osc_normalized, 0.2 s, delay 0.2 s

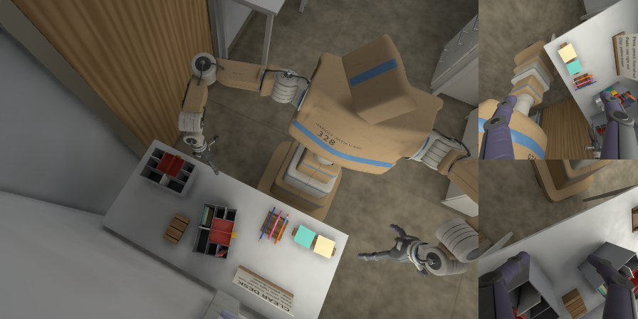R 334 -453 127, 12 26 -96, 41 87 29, 92, tips 0 -54 146, 0 54 147. L 370 211 383, -9 -27 -96, 90 -43 3, 126, tips 0 75 146, 0 -74 147. Base. Camera 592 -175 1316, -27 -14 -95, -45 89 0

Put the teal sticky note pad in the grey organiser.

[0.058, 0.321, -0.001, 0.138, 0.095, -0.173, -0.47, 0.000, 0.000, 0.000, 0.000, 0.000, 0.000, 0.000, 0.000, 0.000, 0.000, 0.000, 0.000, -1.00, 0.000, 0.000, 0.000, 0.000, 0.000, 0.000, 0.000, 0.000, 0.000]
